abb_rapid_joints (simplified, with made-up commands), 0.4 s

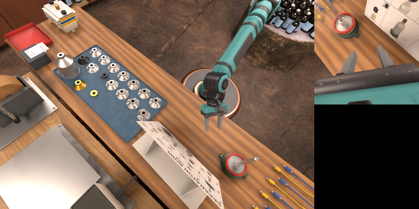R joints -23 -12 115 37 53 117, 533 320 131, 22 61 -76, 94 -34 0, 54. Base. Camera 961 377 874, -31 -35 -88, -84 53 8
MoveAbsJ [-23.4,-12.5,115.3,36.6,53.0,116.8], v10, fine, tool0;
g_MoveTo 53.8;
Set_base [0.0,0.0,0.0];

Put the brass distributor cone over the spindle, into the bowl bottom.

MoveAbsJ [-11.7,-11.4,114.4,36.1,52.8,117.4], v300, fine, tool0;
Set_base [-0.1,-0.2,0.0];
